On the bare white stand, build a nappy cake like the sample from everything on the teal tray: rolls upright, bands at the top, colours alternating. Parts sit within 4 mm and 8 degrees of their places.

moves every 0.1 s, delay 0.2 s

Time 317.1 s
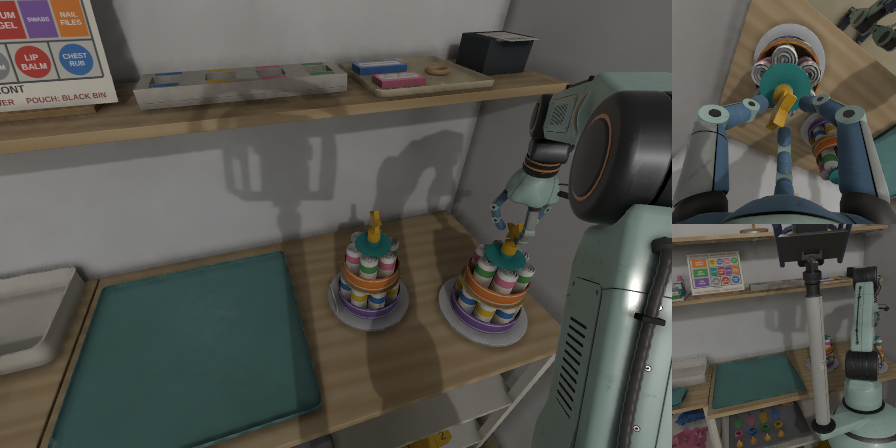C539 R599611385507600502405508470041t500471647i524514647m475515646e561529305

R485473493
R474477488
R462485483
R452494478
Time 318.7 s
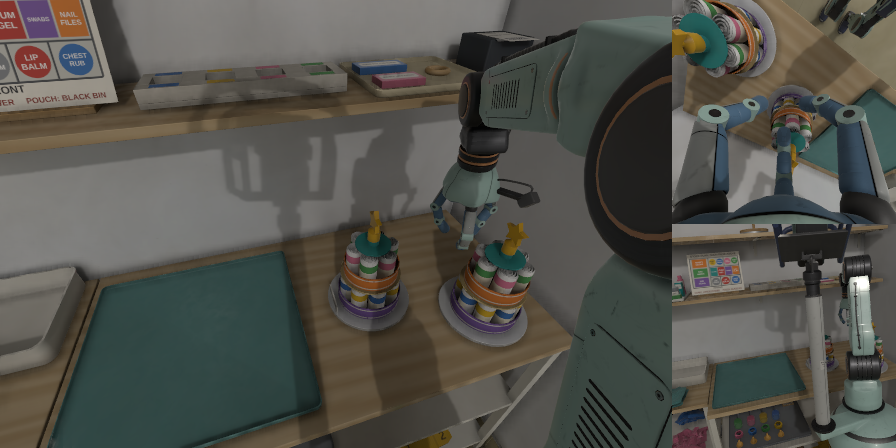C539 R559599367508600502405508470041t500471647i524514647m475514647e545516282

hold
hold
hold
hold
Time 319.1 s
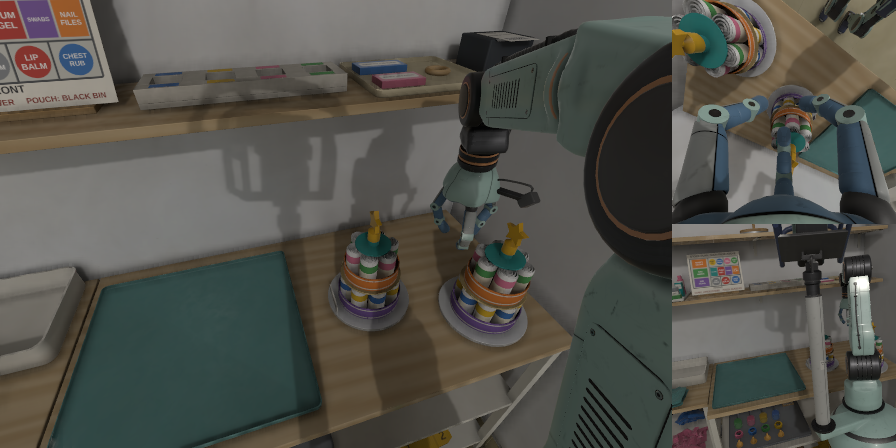C539 R559599367508600502405508470041t500471647i524514647m475514647e545517282

hold
hold
hold
hold
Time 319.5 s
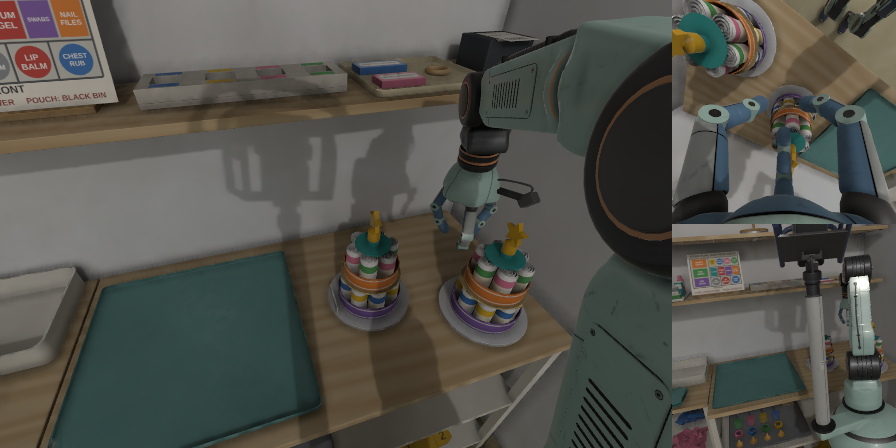C539 R559599367508600502405508470041t500471647i524514647m475514647e545517282

done
